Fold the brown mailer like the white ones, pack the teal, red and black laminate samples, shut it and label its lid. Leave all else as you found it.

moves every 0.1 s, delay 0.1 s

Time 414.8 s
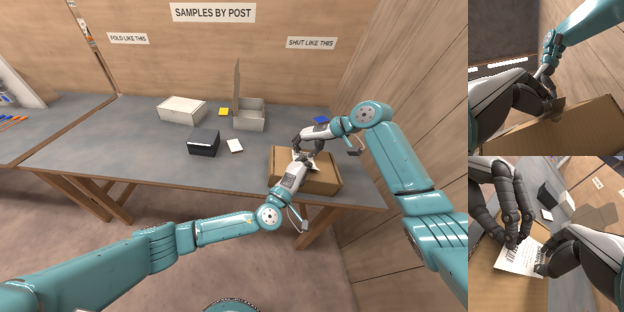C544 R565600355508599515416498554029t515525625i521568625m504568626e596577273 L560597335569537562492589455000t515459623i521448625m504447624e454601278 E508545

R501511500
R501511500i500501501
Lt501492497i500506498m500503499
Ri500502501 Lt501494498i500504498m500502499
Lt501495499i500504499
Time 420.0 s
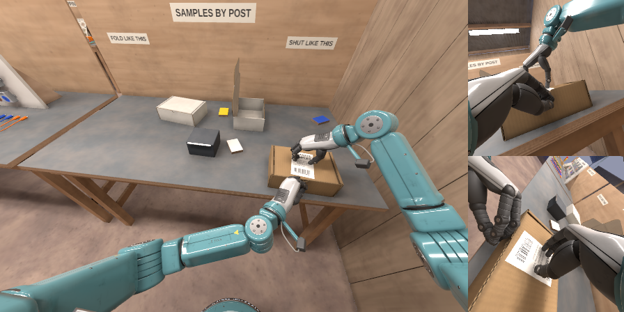C544 R562601345505598519408497540033t514524624i520574626m504568626e600582267 L556610322571556543487571431000t515458623i522448626m504451624e448607270 E508545

R496507476498486499500t503500500i501496499
R497505478498487499500t503500500 L500501501
R498496486498491500500t504500500i500497500 L498500496t500501500i500500499m500498501e497500501
R500485494t504498500i500501500m500502500 L496499491t500503501i500498500m500496501e494501499
R501479499t501498500 L493496489500500500500t500509500i501492500m500491500
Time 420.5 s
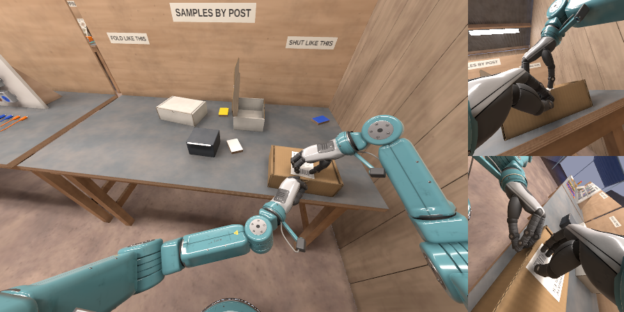C544 R559600334501598518402498518029t516524625i522569625m504568626e602583264 L556610321571556543487571430000t514458623i522448626m504450625e447607270 E508545

R502480499t498498500i500502500m500503500 L491494491t500505500i500496500m500495500
R505484499499502501500t498497500i500504500m500503500 L492494495t500509500i500492500m500491500
R508486498499503501500t498498500i499503500 L493495498t500503500i499497500m500497500
R512487496498503502500t499496500i499505500m500504500 L492494498500499500500t500507500i500493500m500493500
R515487494498504503500t499498500i500502500m500502500 L491493498499499501500t501503501i499497500m500497500
